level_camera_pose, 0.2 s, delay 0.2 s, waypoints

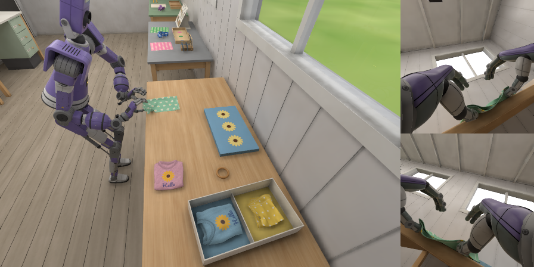R -367 795 1083, 75 27 61, 21 -96 17, 59, tips 15 10 124, 21 84 125, 4 84 125, -12 85 122. L -395 802 1181, 90 24 -35, -23 97 9, 59, tips 15 -10 124, 21 -84 125, 4 -84 125, -12 -85 121. Base. Camera 841, 3 70 71, 100 -4 0
R408699521575527561521404517059t500500500i500500500m500500500r500500500 L401700545590524465477597509059t500500500i500500500m500500500r500500500 B500500500

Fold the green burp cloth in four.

R412698522570545556535411528060 L404699544586539467464592514060
